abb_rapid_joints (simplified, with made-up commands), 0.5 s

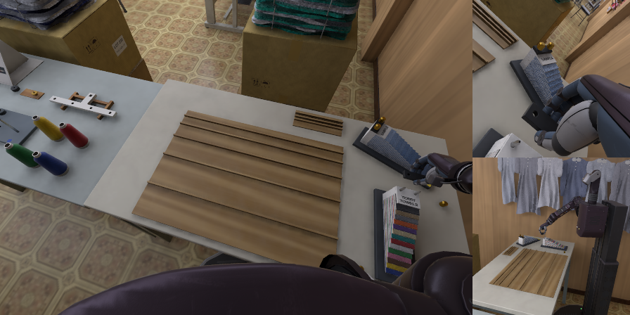R joints 69 104 -106 110 42 -25 59, 327 -494 913, 1 0 -100, 94 -34 1, 17, tips 13 25 104, 19 55 105, 5 54 105, -9 35 47, -18 35 43. Torso joints 726. Base. Head -3 60. Camera 115 -7 1430, 50 -2 -87, -5 -100 0
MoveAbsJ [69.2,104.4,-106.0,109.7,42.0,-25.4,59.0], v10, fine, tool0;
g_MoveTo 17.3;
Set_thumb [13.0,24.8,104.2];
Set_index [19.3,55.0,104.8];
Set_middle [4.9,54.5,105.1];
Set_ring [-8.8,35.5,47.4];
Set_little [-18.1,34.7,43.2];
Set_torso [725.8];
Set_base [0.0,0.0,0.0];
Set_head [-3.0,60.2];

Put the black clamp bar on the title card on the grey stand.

MoveAbsJ [70.4,103.9,-110.7,108.3,36.7,-23.2,63.8], v50, fine, tool0;
g_MoveTo 2.7;
Set_thumb [13.8,39.5,99.4];
Set_index [18.6,48.3,103.1];
Set_middle [4.6,47.0,102.3];
Set_ring [-9.0,35.6,47.2];
Set_little [-17.8,34.7,43.1];
Set_base [-0.1,0.0,0.0];
